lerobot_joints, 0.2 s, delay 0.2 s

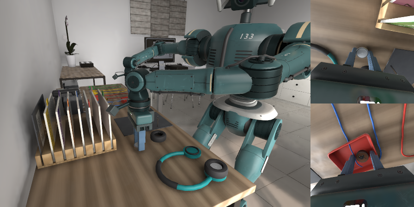R joints 95 98 -110 117 -98 76 -142, 307 -455 801, 0 0 -100, -31 -95 0, 45. L joints 79 1 -88 59 -100 85 -138, 527 -34 800, 0 -1 -100, -29 -96 1, 34. Torso joints 315. Base. Camera 790 375 1105, -59 -74 -33, -78 62 2
{"right_j1.pos": 94.7, "right_j2.pos": 97.9, "right_j3.pos": -110.2, "right_j4.pos": 117.2, "right_j5.pos": -97.7, "right_j6.pos": 76.3, "right_j7.pos": -141.7, "right_grip.pos": 41, "left_j1.pos": 79.5, "left_j2.pos": 0.7, "left_j3.pos": -88.5, "left_j4.pos": 59.3, "left_j5.pos": -99.6, "left_j6.pos": 85.4, "left_j7.pos": -137.8, "left_grip.pos": 31, "t1.pos": 315.0, "forward.pos": 0.0, "left.pos": 0.0, "turn_left.pos": 0.0}

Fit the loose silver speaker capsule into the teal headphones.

{"right_j1.pos": 97.9, "right_j2.pos": 98.7, "right_j3.pos": -101.9, "right_j4.pos": 120.0, "right_j5.pos": -93.0, "right_j6.pos": 86.7, "right_j7.pos": -140.9, "right_grip.pos": 69, "left_j1.pos": 82.9, "left_j2.pos": 8.6, "left_j3.pos": -86.5, "left_j4.pos": 73.5, "left_j5.pos": -97.2, "left_j6.pos": 90.0, "left_j7.pos": -131.0, "left_grip.pos": 22, "t1.pos": 314.9, "forward.pos": 0.1, "left.pos": 0.0, "turn_left.pos": 0.0}
